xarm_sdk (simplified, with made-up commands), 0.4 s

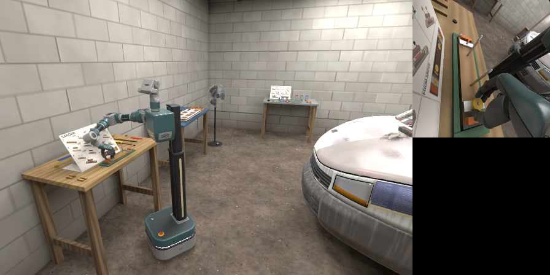R 403 -168 47, 0 1 -100, -99 -11 0, 21, tips 15 28 124, 24 65 126, 6 64 125, -10 41 65, -21 39 59. Base. Camera 595 1578 768, -50 -80 -33, -85 53 0
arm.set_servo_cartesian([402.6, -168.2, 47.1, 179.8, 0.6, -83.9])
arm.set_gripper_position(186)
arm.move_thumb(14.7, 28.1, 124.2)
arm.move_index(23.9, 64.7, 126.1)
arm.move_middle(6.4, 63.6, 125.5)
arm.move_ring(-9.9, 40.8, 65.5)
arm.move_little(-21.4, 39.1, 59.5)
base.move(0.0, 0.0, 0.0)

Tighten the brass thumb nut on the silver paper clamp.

arm.set_servo_cartesian([404.5, -169.2, 47.0, 179.7, 0.5, -126.2])
arm.set_gripper_position(31)
arm.move_thumb(16.9, 47.1, 119.3)
arm.move_index(22.9, 56.4, 123.1)
arm.move_middle(5.4, 55.4, 122.2)
arm.move_ring(-9.9, 40.8, 60.2)
arm.move_little(-20.4, 40.1, 54.6)
